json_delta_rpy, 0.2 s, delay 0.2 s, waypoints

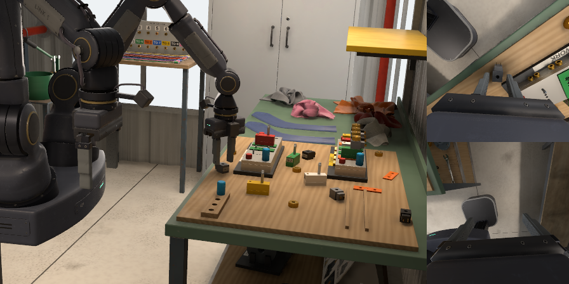R 296 -316 204, 0 0 -100, -8 -100 0, 110. L 455 312 51, 0 0 -100, 71 70 0, 38. Base. Camera 626 -1330 562, -12 96 -27, 99 13 4

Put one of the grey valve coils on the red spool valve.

{"right": {"position": {"x": -0.1, "y": 0.2, "z": 0.5}}, "left": {"position": {"x": 0.0, "y": 0.0, "z": -14.0}, "rotation": {"roll": 0.0, "pitch": 0.0, "yaw": -0.2}}}
